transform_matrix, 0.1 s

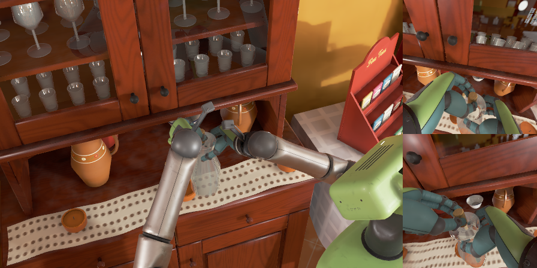R 624 -28 223, 46 56 -69, 76 -64 -1, 46, tips 14 15 125, 20 74 126, 5 78 126, -12 75 122, -27 69 110. L 634 -17 284, 7 -65 -76, -99 -11 0, 17, tips 15 -30 124, 24 -62 125, 6 -62 126, -10 -43 56, -22 -42 51. Camera -146 556 1249, 57 -42 -71, -62 -78 -4
right matrix: 0.449 0.764 0.463 0.624 0.517 -0.645 0.563 -0.028 0.728 -0.013 -0.685 0.223; gripper: 0.046; thumb: 0.014 0.015 0.125; index: 0.020 0.074 0.126; middle: 0.005 0.078 0.126; ring: -0.012 0.075 0.122; little: -0.027 0.069 0.110
left matrix: 0.079 -0.994 0.071 0.634 -0.752 -0.106 -0.651 -0.017 0.655 -0.002 -0.756 0.284; gripper: 0.017; thumb: 0.015 -0.030 0.124; index: 0.024 -0.062 0.125; middle: 0.006 -0.062 0.126; ring: -0.010 -0.043 0.056; little: -0.022 -0.042 0.051

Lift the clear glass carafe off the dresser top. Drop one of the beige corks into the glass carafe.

right matrix: 0.449 0.764 0.463 0.624 0.517 -0.645 0.563 -0.028 0.729 -0.013 -0.685 0.224; gripper: 0.031; thumb: 0.017 0.061 0.108; index: 0.020 0.048 0.118; middle: 0.005 0.059 0.121; ring: -0.012 0.070 0.121
left matrix: 0.079 -0.994 0.071 0.634 -0.752 -0.106 -0.651 -0.017 0.655 -0.002 -0.756 0.285; gripper: 0.003; thumb: 0.015 -0.036 0.122; index: 0.024 -0.059 0.124; middle: 0.006 -0.058 0.124; ring: -0.011 -0.044 0.055
